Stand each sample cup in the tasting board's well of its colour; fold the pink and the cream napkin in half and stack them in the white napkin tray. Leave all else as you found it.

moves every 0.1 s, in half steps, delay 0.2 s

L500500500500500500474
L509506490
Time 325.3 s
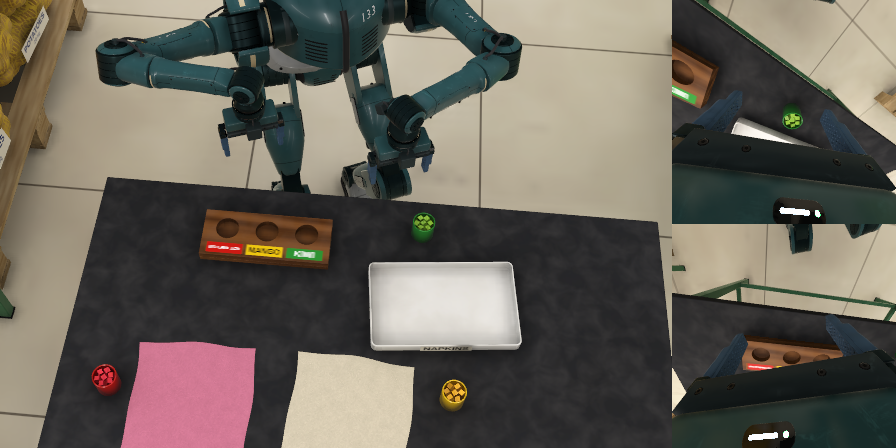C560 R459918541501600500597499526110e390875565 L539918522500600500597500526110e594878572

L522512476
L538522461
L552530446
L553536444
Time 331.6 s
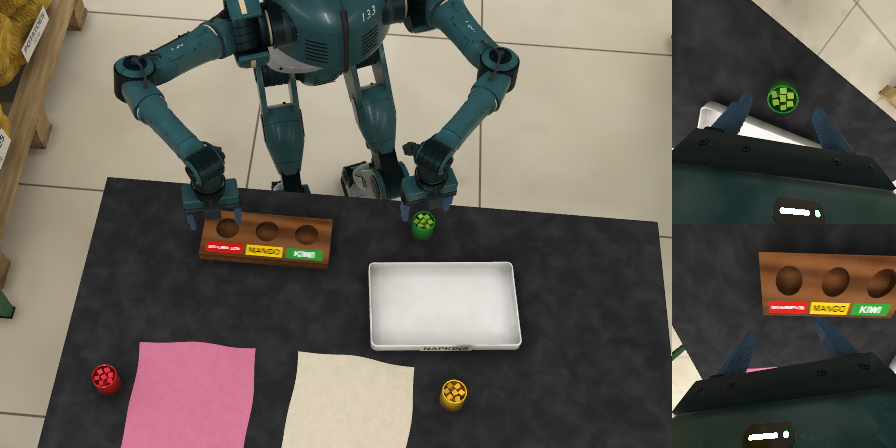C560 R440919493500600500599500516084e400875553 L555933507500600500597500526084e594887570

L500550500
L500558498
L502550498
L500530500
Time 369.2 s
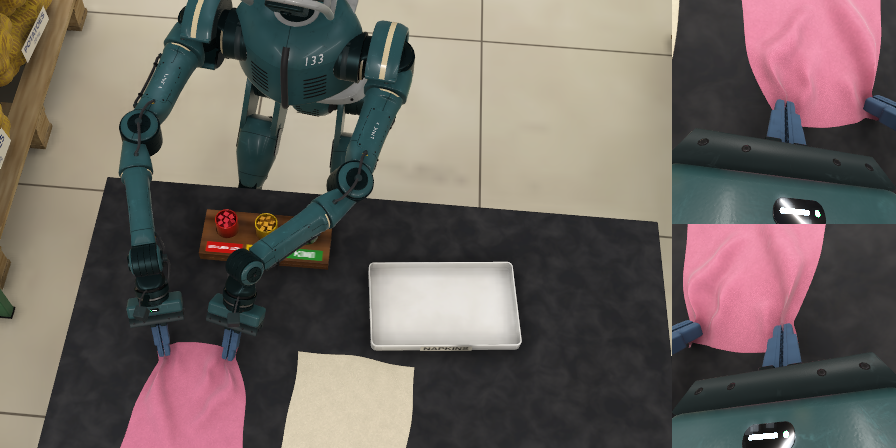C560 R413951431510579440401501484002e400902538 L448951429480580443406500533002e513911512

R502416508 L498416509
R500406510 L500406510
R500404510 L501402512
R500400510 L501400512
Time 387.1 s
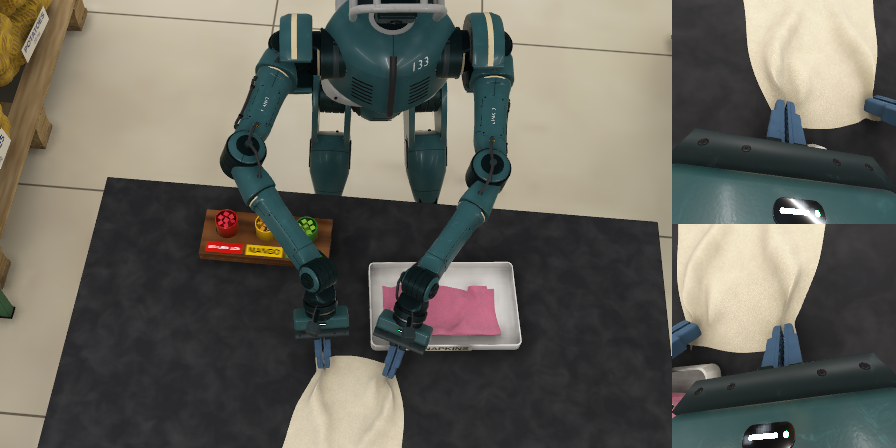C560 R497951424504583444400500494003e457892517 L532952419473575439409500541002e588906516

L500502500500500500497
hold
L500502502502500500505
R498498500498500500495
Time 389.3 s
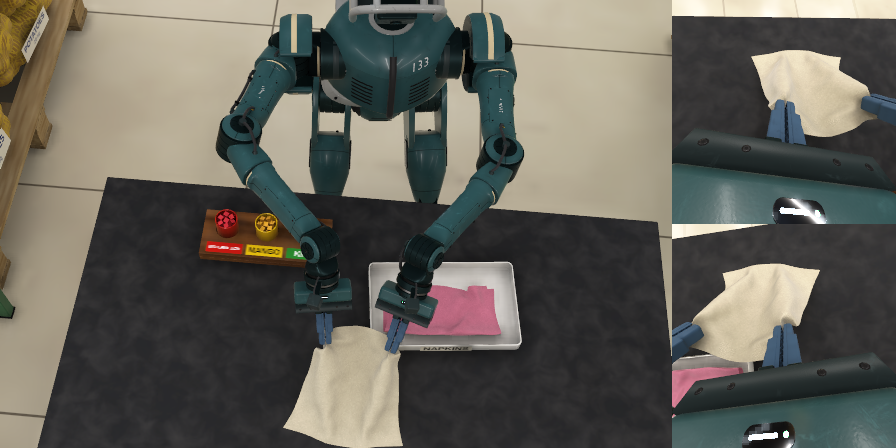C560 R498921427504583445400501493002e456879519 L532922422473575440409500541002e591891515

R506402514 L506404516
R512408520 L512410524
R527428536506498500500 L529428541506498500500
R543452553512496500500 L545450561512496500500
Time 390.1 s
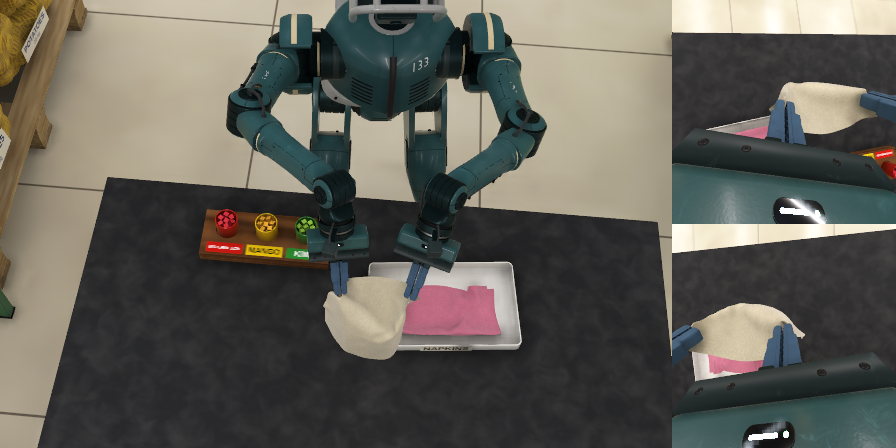C560 R507888439506587451400502490002e462863523 L541889436475579444408498539002e602873519

R561500571518492498500 L563502581518494498500
R559500569516492498500 L563502579518492498500
R561500569516494498500 L561500579518492498500
R561502569516494498500 L561500579518494498500
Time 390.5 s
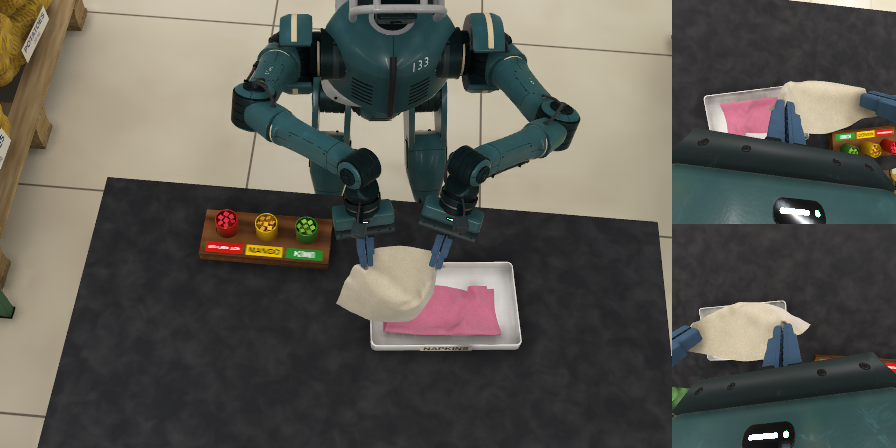C560 R520888454509592462401504485002e465860525 L554889453478585453406495534002e619873524

R561502571516494498500 L561500579518494498500
R559500571518492498500 L561502577518492498500
R557500565516492498500 L557500575516492498500
R553500561514494498500 L553500569516494500500
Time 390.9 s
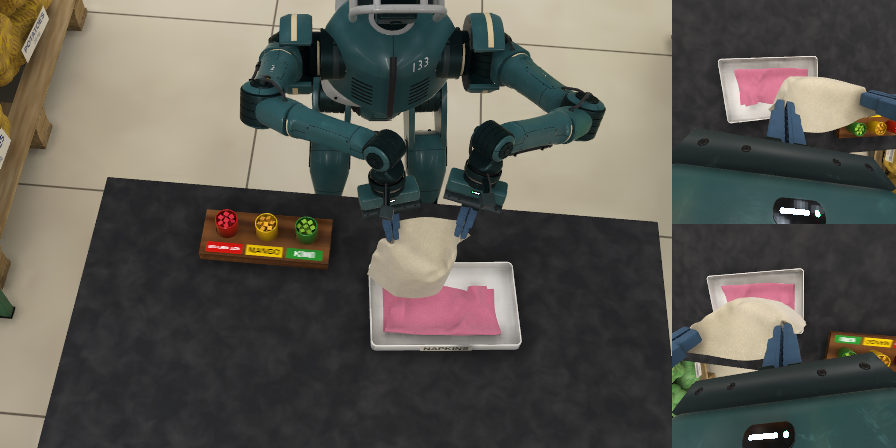C560 R533888469512596473402507481002e470858525 L567889469481591462404492528002e632873530

R541500549512496500500 L543500555512496500500
R527500532508496500500 L529500537510496498500
R514500516 L514500518
L504502506
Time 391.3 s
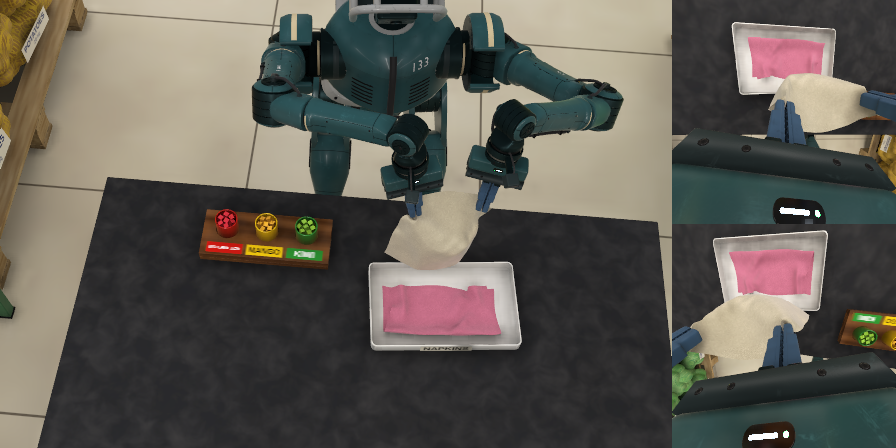C560 R544888481513598484403509478002e475857525 L578888484483594471403490523002e642874537

hold
hold
hold
hold
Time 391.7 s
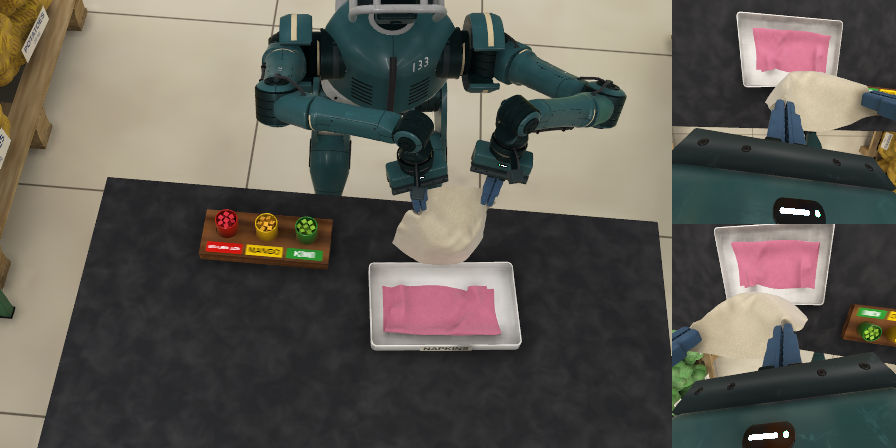C560 R546888484514598485403510477002e477857525 L580888486484595473403490522002e643874538

hold
hold
hold
hold
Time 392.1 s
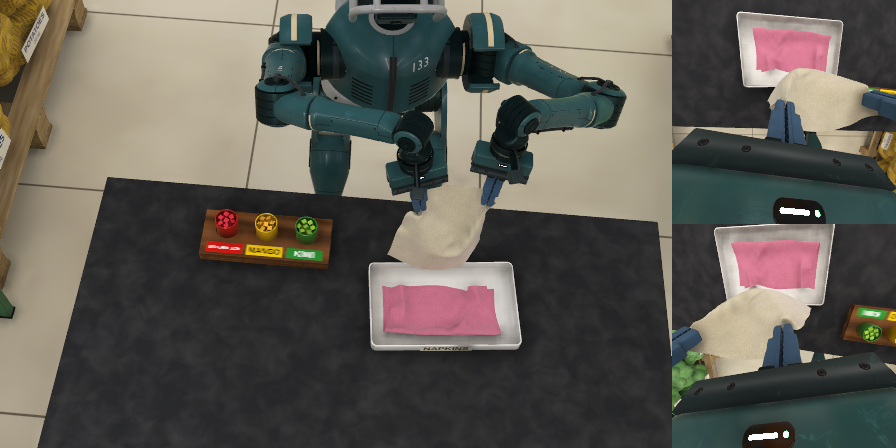C560 R546888484514598485403510477002e477857525 L580888486484595473403490522002e643874538

hold
hold
hold
hold
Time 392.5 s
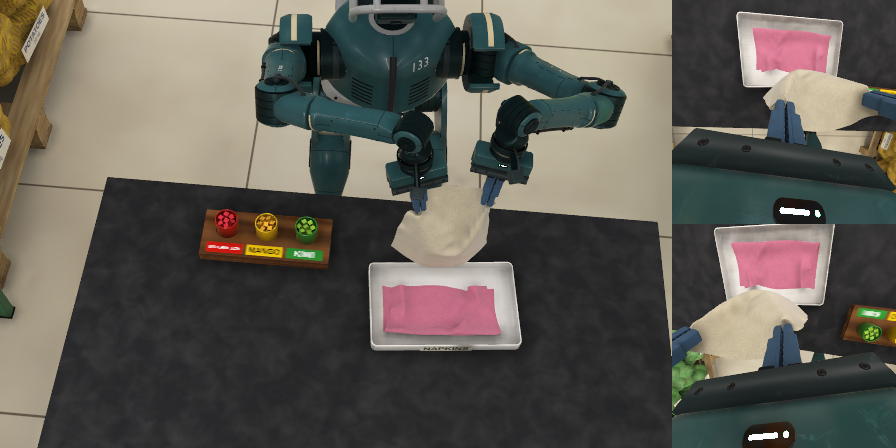C560 R546888483514598485403510477002e476857525 L580888486484595473403490522002e643874538

hold
hold
hold
hold
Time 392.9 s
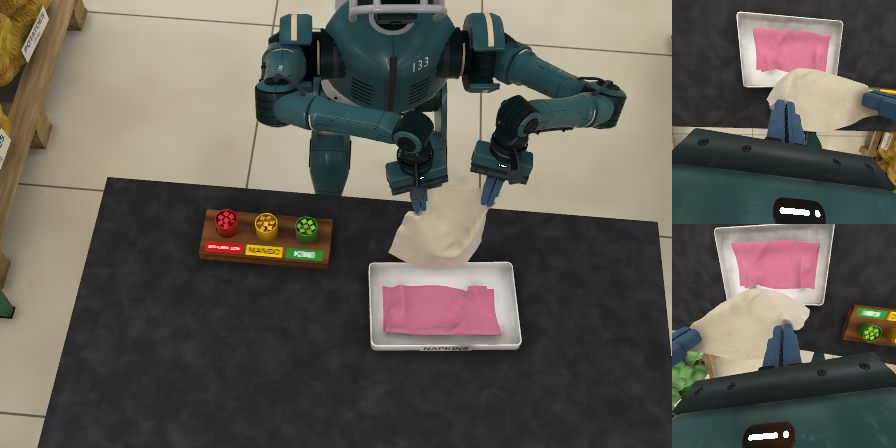C560 R546888483514598485403510477002e476857525 L580888486484595473403490522002e643874538

hold
hold
hold
hold
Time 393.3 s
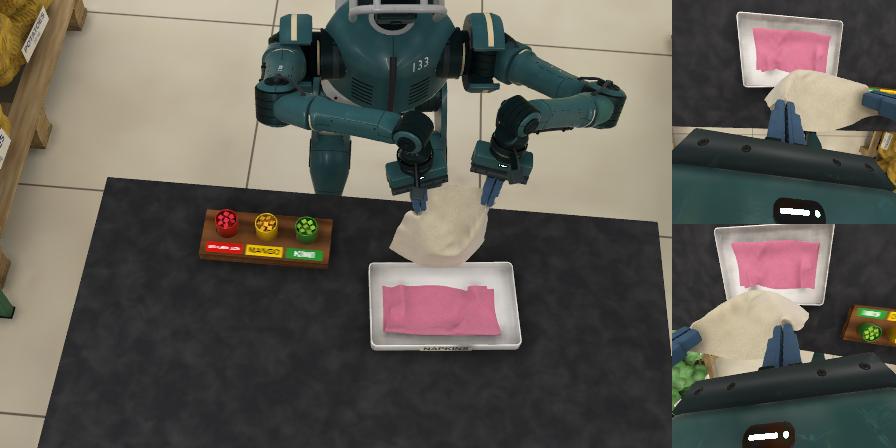C560 R546888483514598485403510477002e476857525 L580888486484595473403490522002e643874538

hold
hold
R502522494 L500522492498500502500
R502544486500502498500 L500544484
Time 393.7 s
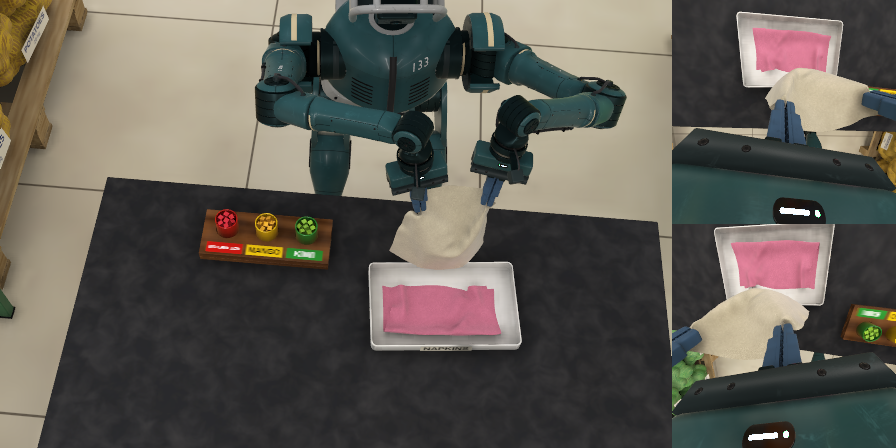C560 R546888483514598485403510477002e476857525 L580888486484595473403490522002e643874538

R500566476498504498500 L500566474498502500500
R501574470496502500500 L501574464496504500500
R501570456492500500500 L501570452492502500500
R503560442488500500500 L501562440490500502500
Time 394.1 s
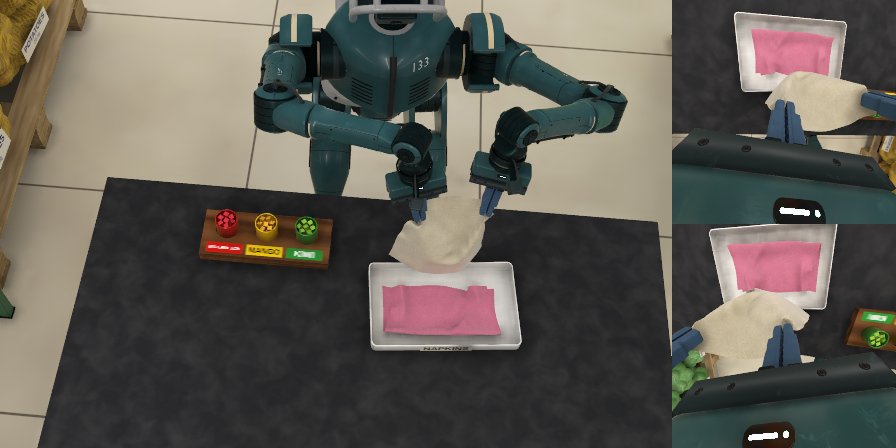C560 R546896481514598485403511478002e475860523 L580897483484595472403490522002e644878537

R501554432486500500500 L499556432488500502500
R501550430486500500500 L501550426486500500500
R501544426486500500500 L501544424486500500500e486514486
R501538424486500500500 L501540424486500500500e482512484
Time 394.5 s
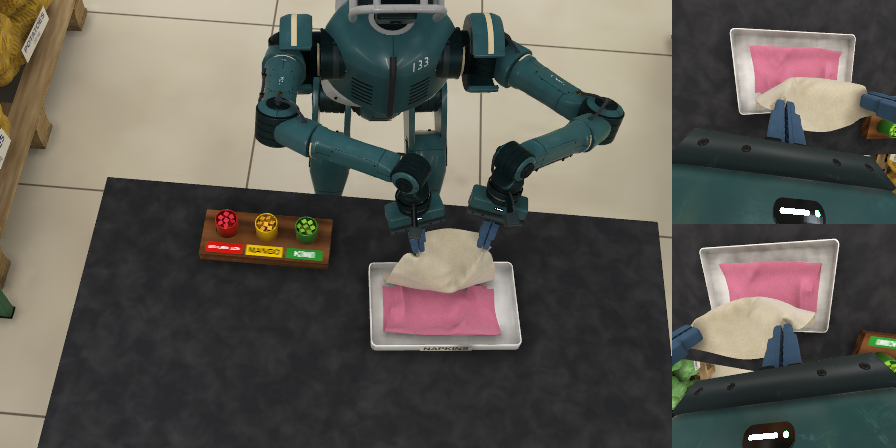C560 R546910469514597478403509478002e476867520 L580911471483592466403491524002e644886535

R503536426486500500500e530524493 L501536426486500500500
R503532430488500500500 L501532428486498500500
R501524440490500500500 L501524440490498500500
R501518456492500500500 L501518456492500500500
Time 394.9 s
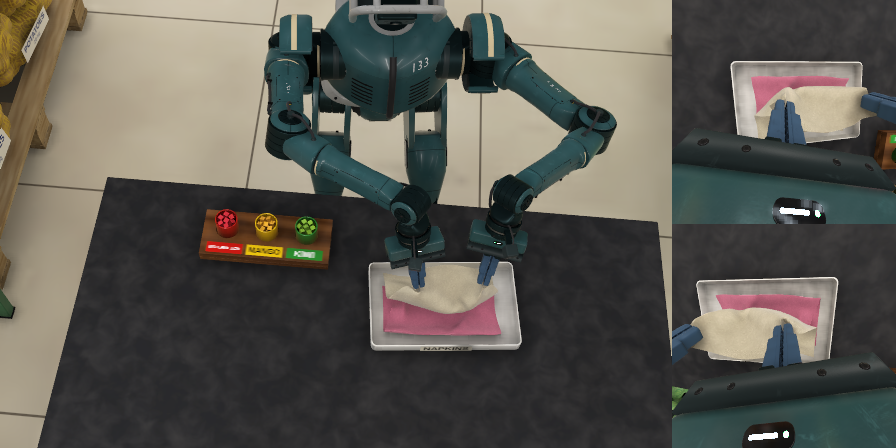C560 R546919453513594469403506478002e482874517 L581920455483589457403493525002e640889531

R500508478 L498508476
hold
L500498500
hold
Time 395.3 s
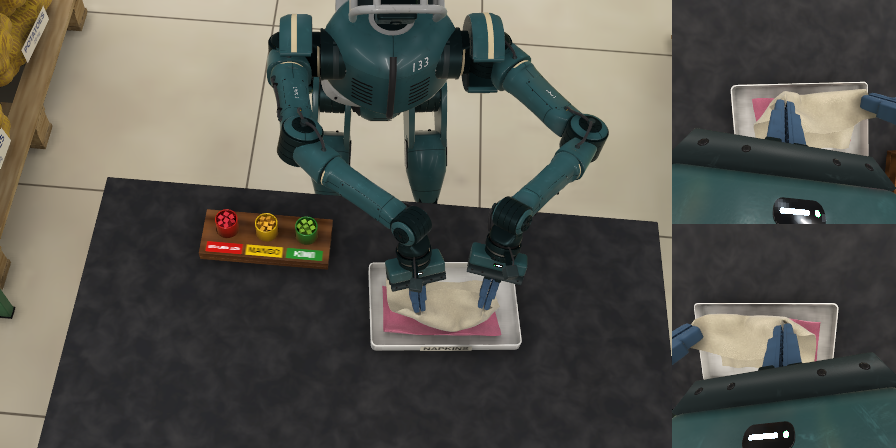C560 R546923444513592464403505478002e487878516 L581924445483586452403495525002e637891528

hold
hold
hold
R502520508498498500500 L502520508
R502540518496498498500 L504542520498500500500
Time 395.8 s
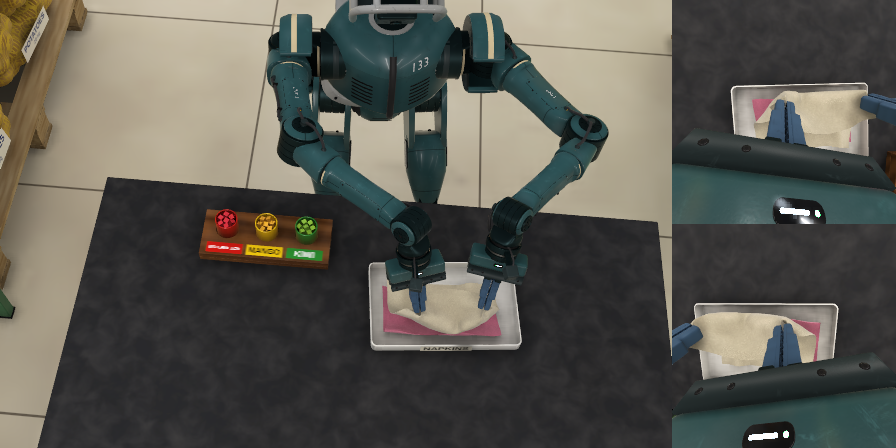C560 R546923444513592464403505478002e487878516 L581924445483586452403495525002e637891528

R501556534496500498500 L503556534496500500500
R501556548 L501558546
R501554558 L501554556
R499548560 L501548558500498500500
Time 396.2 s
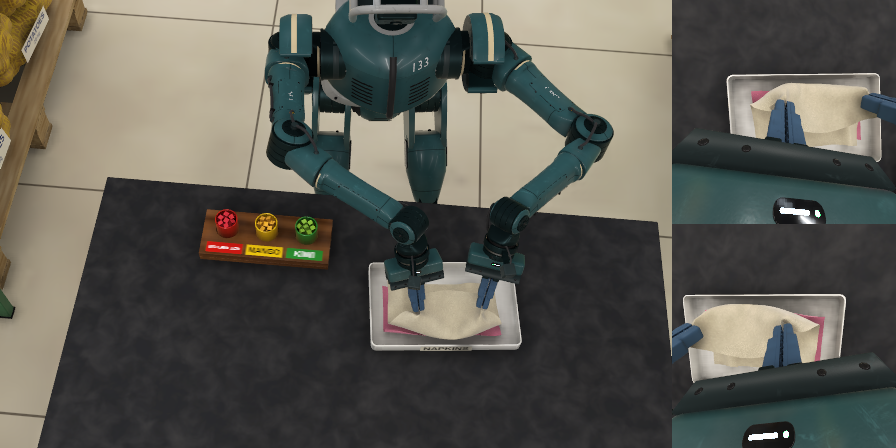C560 R547932449514591461403505477002e482879516 L581932450483585450403496525002e641895531

R499542554 L501542552
R499540544 L499542544
R499544534 L499548536
R500546528502498500500 L502548526
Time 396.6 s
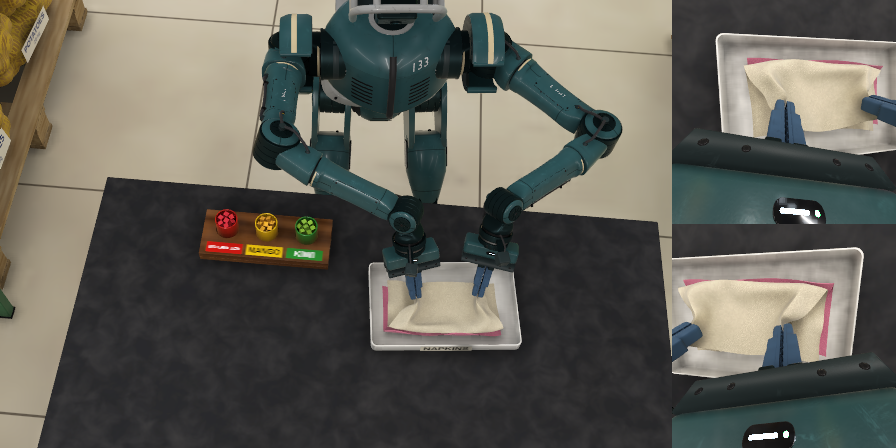C560 R547941460514591461403505477002e475879516 L581942462483585450403495525002e648899537

R500532516 L500534514
R500516504 L502516504
R494504500 L506504500
R490502500500500500538 L512502500500500500538
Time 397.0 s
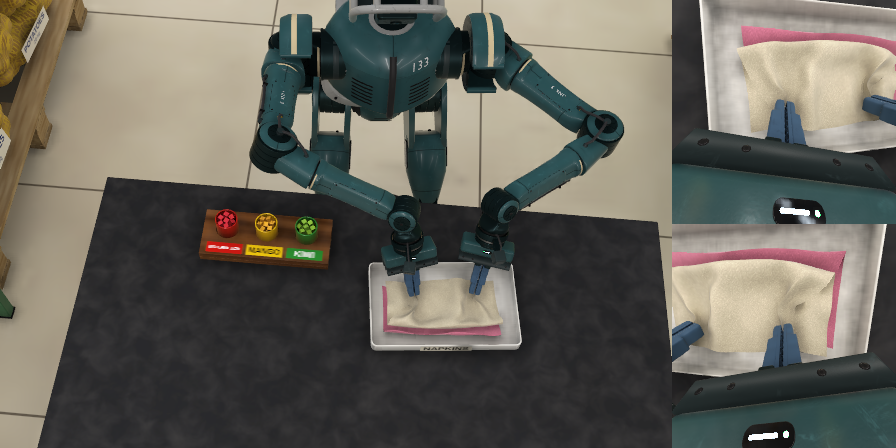C560 R547949465514591462403505477002e474882515 L581950467483585450403495525002e650903540

R488502500 L512502500
R490502500 L510500500
hold
R496500498
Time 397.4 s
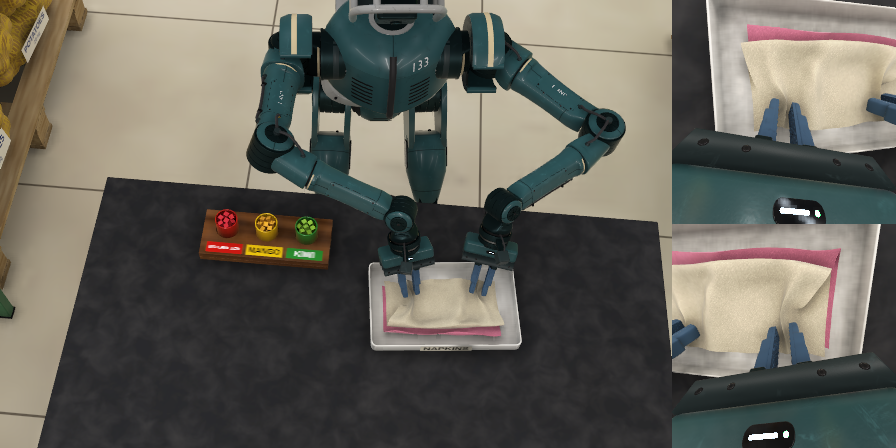C560 R545949465514591461403505477020e472882515 L583951467483585450403495525020e652903541

hold
hold
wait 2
R498478506 L504476510
R494454514 L508448518
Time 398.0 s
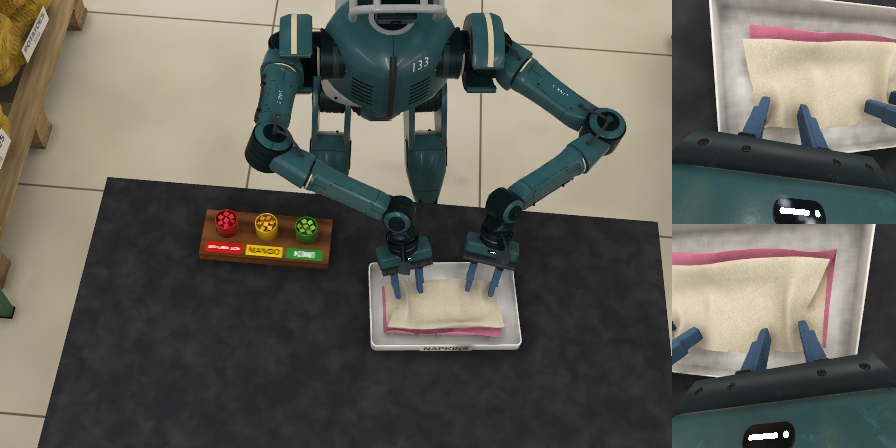C560 R544949465514591462403505477039e471882515 L584951467483585450403495525040e652903542

R480432518e476458514 L510420520
R466426515e464452519 L512410520500500500530
R448424511e450458523 L522406528
R436428513500500500530 L533416543
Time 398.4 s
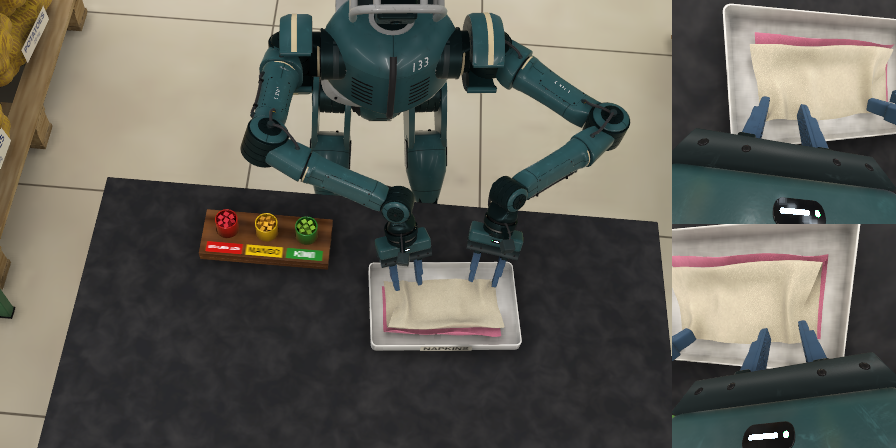C560 R543941467514591461403505477040e468877517 L585941470483585450403495525040e654900543

R422442517 L547436561
R412458522 L553458573
R408474526 L547474565
R405482528 L533484547
